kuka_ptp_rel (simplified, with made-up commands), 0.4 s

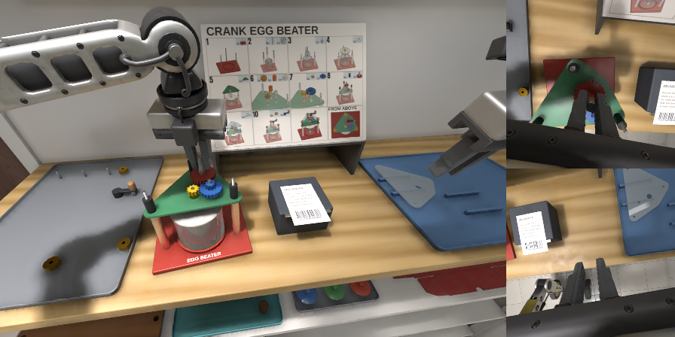R joints 111 78 -81 125 -82 95 39, 376 -297 228, 34 6 -94, 18 -98 0, 18. L joints 102 30 -87 98 -87 94 66, 467 91 180, 17 -1 -99, -4 -100 0, 13. Torso joints 381. Base. Camera 127 -2 419, 80 -2 -60, -2 -100 0

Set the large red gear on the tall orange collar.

R: PTP_REL {A1 -1.42, A2 -0.58, A3 -1.01, A4 -2.65, A5 -1.50, A6 -0.19, A7 -0.91}
R: GRIP(52.2)
L: GRIP(27.7)
